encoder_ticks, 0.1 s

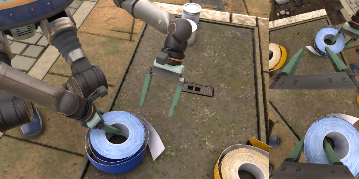R joints 56 -9 -126 45 119 -18 126, 376 139 55, 1 55 -84, 100 0 1, 58. L joints 9 21 2 90 -130 80 -57, 470 247 189, 33 -47 -82, -82 -58 0, 80. Torso joints 90. Camera 844 -43 794, -58 33 -75, 49 87 0
2680,1944,611,2560,3402,1839,3480,58,2145,2286,2073,3070,571,2954,1398,80,90

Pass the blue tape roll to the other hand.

2786,1907,512,2639,3356,1854,3655,18,2213,2264,1992,3040,476,2980,1474,80,91
